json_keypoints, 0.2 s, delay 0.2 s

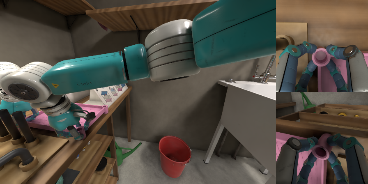R 492 69 33, 32 -15 -94, -20 95 -22, 24, tips 0 -18 124, 20 0 123, 0 19 123, -18 0 123. L 644 308 36, 28 32 -90, 92 17 35, 26, tips 0 19 123, 21 0 123, 0 -20 123, -17 0 121. Base. Head -21 20. Camera 164 -34 279, 88 -34 -34, -36 -93 0
{"right": {"points": [454.1, 87.0, 145.3, 496.7, 48.3, 37.7, 487.9, 90.2, 28.1], "thumb": [0.0, -18.2, 123.9], "index": [20.1, 0.0, 123.1], "middle": [0.0, 19.1, 123.0], "ring": [-17.7, 0.0, 123.1]}, "left": {"points": [609.8, 270.2, 144.7, 664.8, 312.3, 44.0, 622.8, 304.3, 28.1], "thumb": [0.0, 19.0, 123.4], "index": [20.9, 0.0, 123.0], "middle": [0.0, -20.0, 122.6], "ring": [-16.9, 0.0, 120.9]}, "base": [0.0, 0.0, 0.000], "head": [-0.367, 0.343]}

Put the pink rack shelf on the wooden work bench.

{"right": {"points": [455.3, 87.9, 145.8, 498.0, 46.1, 38.9, 488.2, 92.5, 27.9], "thumb": [0.0, -21.4, 124.2], "index": [23.3, 0.0, 123.4], "middle": [0.0, 22.2, 123.2], "ring": [-20.8, 0.0, 123.3]}, "left": {"points": [610.5, 270.4, 144.1, 667.0, 313.0, 44.0, 620.7, 304.3, 26.7], "thumb": [0.0, 22.2, 123.7], "index": [24.2, 0.0, 123.2], "middle": [0.0, -22.9, 122.7], "ring": [-19.8, 0.0, 121.0]}, "base": [0.1, 0.0, 0.000], "head": [-0.365, 0.343]}
